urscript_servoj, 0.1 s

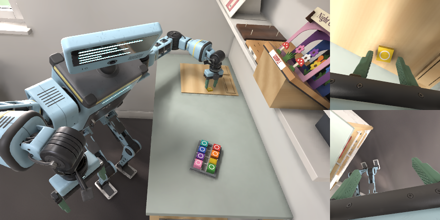R joints 12 130 34 98 128 -90 28, 466 -372 270, 0 0 -100, 0 -100 0, 110. L joints 115 98 -84 99 -89 88 -32, 372 608 42, 1 0 -100, 55 84 0, 50. Torso joints 320. Base. Camera 782 -451 856, -42 58 -70, 78 63 5
servoj([0.2060, 2.2767, 0.5888, 1.7160, 2.2308, -1.5785, 0.4852]) # right
rq_move(0) # right
servoj([2.0055, 1.7102, -1.4601, 1.7335, -1.5545, 1.5313, -0.5578]) # left
rq_move(138) # left
set_torso([0.320])
set_base([0.000, 0.000, 0.0000])

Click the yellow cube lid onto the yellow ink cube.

servoj([1.9905, 1.7087, -1.4723, 1.7337, -1.5573, 1.5045, -0.5567]) # left
